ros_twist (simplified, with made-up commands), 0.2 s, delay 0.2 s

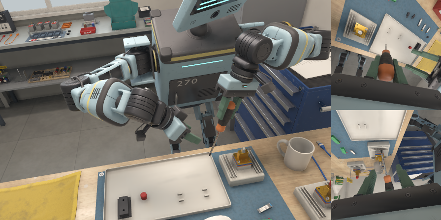R 516 -147 225, -16 64 -75, -97 -23 0, 50. L 499 -36 260, 8 -32 -95, 21 -92 33, 29. Base. Camera 1041 -293 740, -78 11 -61, 20 98 -7

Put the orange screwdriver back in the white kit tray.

right_twist: {linear: {x: 0.000, y: 0.000, z: 0.000}, angular: {x: 0.00, y: 0.00, z: 0.00}}
right_gripper: {position: 0.050}
left_twist: {linear: {x: -0.001, y: -0.072, z: -0.101}, angular: {x: -0.79, y: -0.19, z: -0.02}}
left_gripper: {position: 0.001}
cmd_vel: {linear: {x: 0.000, y: 0.000}, angular: {z: 0.00}}
